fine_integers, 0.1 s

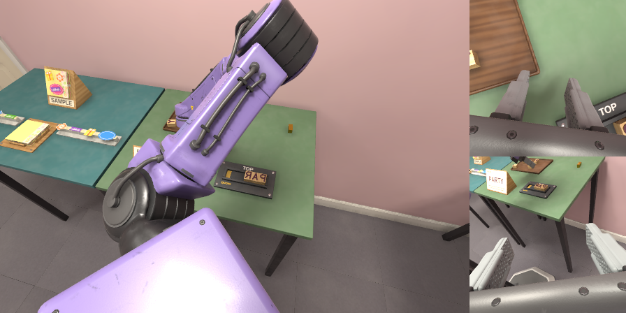R 335 -188 1110, 13 90 -43, 98 -17 -6, 94. L 367 531 925, 57 13 -81, 23 -97 1, 47. Base. Head 56 52. Camera 92 62 1494, 35 51 -79, 83 -56 0
33488,-18751,111022,-16836,-13733,-10129,9400,36705,53138,92522,-29111,-3438,-9454,4685,0,0,0,9755,9080

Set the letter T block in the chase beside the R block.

33508,-18735,111012,-16839,-13734,-10125,9400,36761,59776,92504,-26464,-9352,-8721,4685,6,0,1,9743,9077
